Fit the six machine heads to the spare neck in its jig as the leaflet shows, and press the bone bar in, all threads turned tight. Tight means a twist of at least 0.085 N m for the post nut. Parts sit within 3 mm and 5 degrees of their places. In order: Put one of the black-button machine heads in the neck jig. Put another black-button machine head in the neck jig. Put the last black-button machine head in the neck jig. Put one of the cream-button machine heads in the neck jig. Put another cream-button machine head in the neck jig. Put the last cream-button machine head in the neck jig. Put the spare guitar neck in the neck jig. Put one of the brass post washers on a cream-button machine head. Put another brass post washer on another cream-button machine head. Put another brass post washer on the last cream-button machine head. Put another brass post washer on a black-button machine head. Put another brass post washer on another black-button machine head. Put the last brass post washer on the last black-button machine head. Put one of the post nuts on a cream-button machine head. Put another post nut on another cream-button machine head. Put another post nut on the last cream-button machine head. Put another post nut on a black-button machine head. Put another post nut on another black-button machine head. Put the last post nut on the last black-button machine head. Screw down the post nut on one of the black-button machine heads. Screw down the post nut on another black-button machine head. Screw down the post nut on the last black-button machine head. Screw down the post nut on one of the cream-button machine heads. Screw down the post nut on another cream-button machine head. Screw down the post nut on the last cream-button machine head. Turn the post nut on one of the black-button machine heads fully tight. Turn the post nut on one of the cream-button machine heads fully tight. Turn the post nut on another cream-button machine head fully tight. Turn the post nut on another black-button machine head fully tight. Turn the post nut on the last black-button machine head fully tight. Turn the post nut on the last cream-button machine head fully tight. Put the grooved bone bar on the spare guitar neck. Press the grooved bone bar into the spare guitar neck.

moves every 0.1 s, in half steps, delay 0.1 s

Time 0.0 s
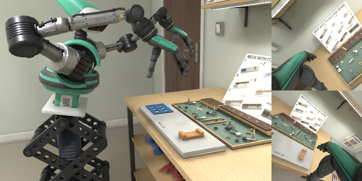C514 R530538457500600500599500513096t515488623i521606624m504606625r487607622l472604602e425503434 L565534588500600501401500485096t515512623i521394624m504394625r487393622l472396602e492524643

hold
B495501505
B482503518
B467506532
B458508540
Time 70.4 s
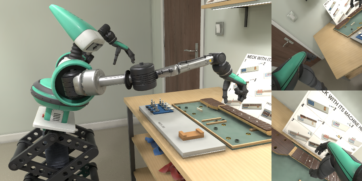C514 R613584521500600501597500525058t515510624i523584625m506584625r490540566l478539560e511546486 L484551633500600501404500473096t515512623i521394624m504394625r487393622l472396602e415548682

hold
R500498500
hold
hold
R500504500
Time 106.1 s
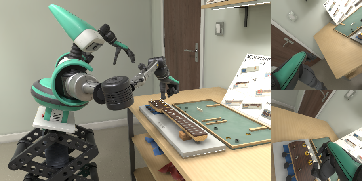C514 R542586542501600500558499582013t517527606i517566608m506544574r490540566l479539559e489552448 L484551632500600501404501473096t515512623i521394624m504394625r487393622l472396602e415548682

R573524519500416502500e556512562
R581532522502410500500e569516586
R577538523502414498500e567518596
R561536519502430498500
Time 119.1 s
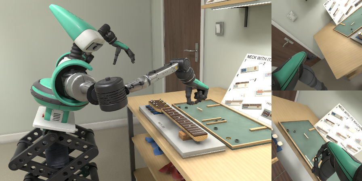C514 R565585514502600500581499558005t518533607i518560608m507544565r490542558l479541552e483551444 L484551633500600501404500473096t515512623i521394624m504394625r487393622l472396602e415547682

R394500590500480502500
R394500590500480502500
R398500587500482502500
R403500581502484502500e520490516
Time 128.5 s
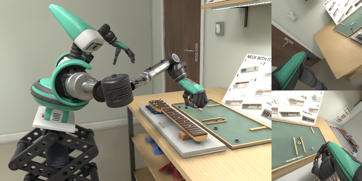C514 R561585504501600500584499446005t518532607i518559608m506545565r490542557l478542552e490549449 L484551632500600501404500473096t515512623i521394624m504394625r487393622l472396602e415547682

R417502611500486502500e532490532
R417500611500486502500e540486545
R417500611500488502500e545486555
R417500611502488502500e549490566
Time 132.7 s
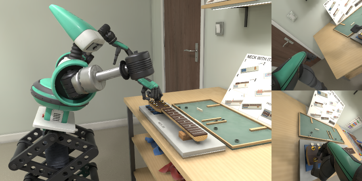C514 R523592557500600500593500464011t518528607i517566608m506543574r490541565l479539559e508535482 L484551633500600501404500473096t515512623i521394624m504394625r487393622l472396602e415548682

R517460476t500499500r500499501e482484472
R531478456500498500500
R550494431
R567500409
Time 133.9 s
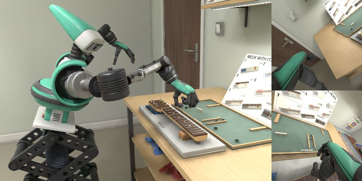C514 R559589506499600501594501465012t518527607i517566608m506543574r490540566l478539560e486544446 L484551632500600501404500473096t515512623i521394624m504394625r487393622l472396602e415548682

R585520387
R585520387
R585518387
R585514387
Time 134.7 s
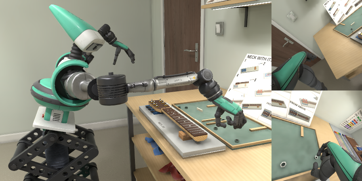C514 R590595462499600501594501465012t518527607i517566608m506543574r490540566l478539560e485548445 L484551632500600501404500473096t515512623i521394624m504394625r487393622l472396602e415548682

R521500477
hold
hold
hold
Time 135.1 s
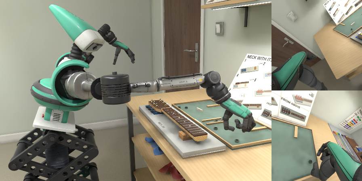C514 R593596458500600501594500465012t518527607i517566608m506543574r490540566l478539560e487548447 L484551632500600501404500473096t515512623i521394624m504394625r487393622l472396602e416548682

hold
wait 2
R500504500500504500500
R498512500500508500500
R498526500500512500500
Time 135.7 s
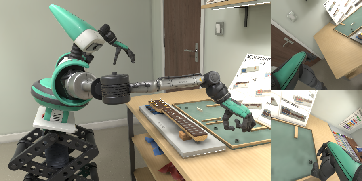C514 R594596458500600500593500464012t518527607i517566608m506543574r490540566l478539560e488548447 L484551632500600501404500473096t515512623i521394624m504394625r487393622l472396602e415548682

R498534500500514500500
R498540502
R500540502t500503500i501497500
R500530500t500505500i501494500
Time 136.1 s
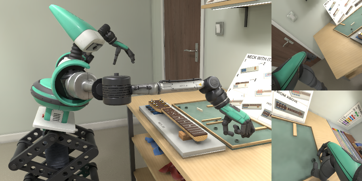C514 R593603458500600500590500457012t518527607i517566608m506543574r490540566l478539560e488550448 L484551633500600501404500473096t515512623i521394624m504394625r487393622l472396602e416548682

R500518500
R498508500t500503500i500494500
Rt500502500i501494500
Rt500498499i500499499
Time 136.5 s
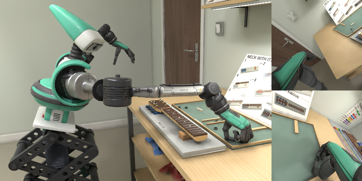C514 R594606458500600500590500457005t518532607i518560608m506543574r490540566l478539560e489550448 L484551632500600501404500473096t515512623i521394624m504394625r487393622l472396602e416548682

Rt500501498i500498498m500500498r500500498l501500498
Rt500502498i500498498m500500497r500500497
Rt500504498i500497499m500500497l501500497
Rt500503499m500500497r500500497
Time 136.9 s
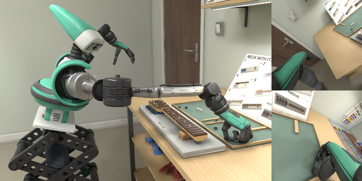C514 R593607458500600500590500457004t518532606i518558607m506544572r490540564l479539558e489550448 L484551633500600501404500473096t515512623i521394624m504394625r487393622l472396602e415548682

R500500498i500496499m500500497r500500497l501500498
R500498498i501496499m500500497l500500498
R500492498m500500497r500500497l500500498
R500486500m500500497l500500498
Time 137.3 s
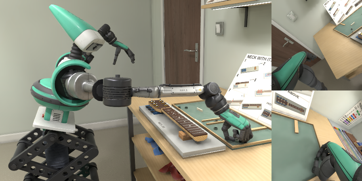C514 R593606458500600500590500457003t518533606i518558608m506544568r490540561l479539555e488550448 L484551633500600501404500473096t515512623i521394624m504394625r487393622l472396602e415548682

R500476500
R500468500m500501498r500501498l500501498
R495448507e498484498
R488424520e494478497
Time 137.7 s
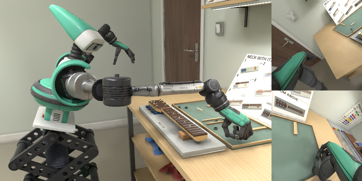C514 R593603458500600500590500457003t518533606i519559608m506544566r490540559l479540553e488550448 L484551632500600501404500473096t515512623i521394624m504394625r487393622l472396602e416548682

R475416543r500502499l500501499e487476494
R458430568e487482492
R443456592500498500500e487488490
R433482609500496502500e489498493
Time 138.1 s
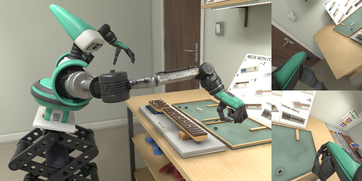C514 R589588466501600501590500457003t518534606i519559608m506545565r490542557l478541552e486545446 L484551632500600501404500473096t515512623i521394624m504394625r487393622l472396602e415547682

R428496620500496502500e498496498
R425500624e507492505
R425500624500496502500e514488514
R425502624e523486519
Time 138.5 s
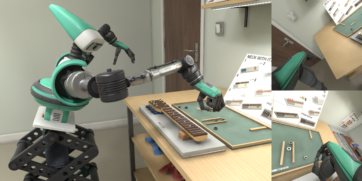C514 R575586488501600500591499459003t518534606i519559608m506545565r490542557l478541552e485544446 L484551632500600501404500473096t515512623i521394624m504394625r487393622l472396602e415548682

R425500624500496502500e530482531
R423502625e537480540
R425500624502496502500e542476549
R425500624e546474561
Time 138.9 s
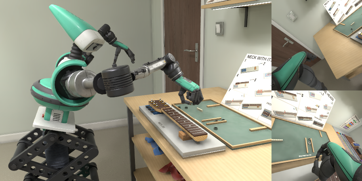C514 R559586516501600500592499461003t518534606i519559608m506545565r490542557l478541552e493540453 L484551632500600501404500473096t515512623i521394624m504394625r487393622l472396602e415548682

R425502624500496502500e549474570
R425502624e553474582
R428500620500496502500i501495497e547476589
R431500611e541478590
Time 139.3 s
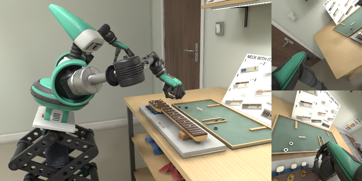C514 R546586538501600500593500463003t518534606i519559608m506545565r490542557l478541552e500536465 L484551632500600501404500473096t515512623i521394624m504394625r487393622l472396602e415547682

R443500592e530482581
R458504566500498500500
R475512539
R488520518
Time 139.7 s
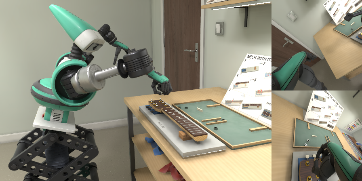C514 R534586558501600500594499465003t518533606i519558608m506545565r490542557l478541552e507532483 L484551633500600501404500473096t515512623i521394624m504394625r487393622l472396602e415548682

R499520504
hold
R500502500
hold
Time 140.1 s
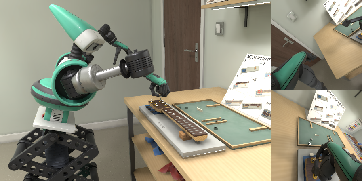C514 R534589559500600500594500465003t518533606i519558608m506545565r490542557l478541552e508534483 L484551632500600501404500473096t515512623i521394624m504394625r487393622l472396602e415548682

hold
R500502500
R500506500
R500508500
R500508500
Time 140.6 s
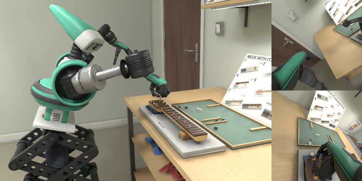C514 R534590559500600500594500465003t518533606i519558608m506545565r490542557l478541552e508534484 L484551633500600501404500473096t515512623i521394624m504394625r487393622l472396602e415548682

R500508500
R498508498
R498508498t500501500
R500506500
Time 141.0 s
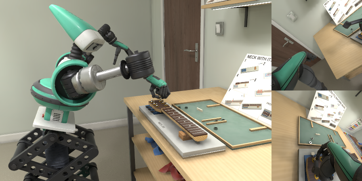C514 R533592559500600500594500465003t518533606i519558608m506545565r490542557l478541552e508535484 L484551633500600501404500473096t515512623i521394624m504394625r487393622l472396602e415548682

R500506500
R500506500i500496498
Rt500501500i500499500
R500504500t500499500i500501500
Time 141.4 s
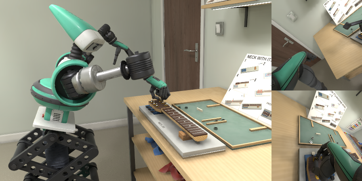C514 R534593559500600500594500465004t518533607i519558608m506545565r490542557l478541552e508535484 L484551633500600501404500473096t515512623i521394624m504394625r487393622l472396602e415548682

Ri500502500
Rt500498500i500502500
Rt500497501i500503500
Rt500496501
Rt500498499i500503499m500500502r500499502l500500501
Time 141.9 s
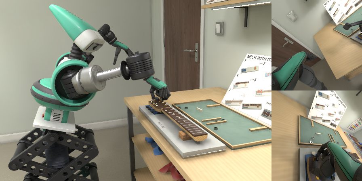C514 R534594559500600500594500465007t518531607i519561608m506545565r490542557l478541552e509536484 L484551633500600501404500473096t515512623i521394624m504394625r487393622l472396602e415548682

Rt499500499i499502500m500499505r500499504l500500503
Rm500500506l500499503
R500490500m500500506
R498474500t500501500m500500504r500500502l501498504
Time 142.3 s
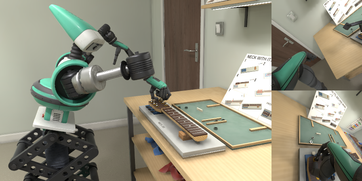C514 R534594559500600500594500465010t518529607i518564608m506544569r490541560l478541554e509536484 L484551633500600501404500473096t515512623i521394624m504394625r487393622l472396602e415548682

R504462500500496500500m500499503e493482493
R512458499500486500500r500500502e490480485
R534470500500468500500t500499500i500501500r500500502l500500502e486492469
R558492499500444500500t500499500e486512449
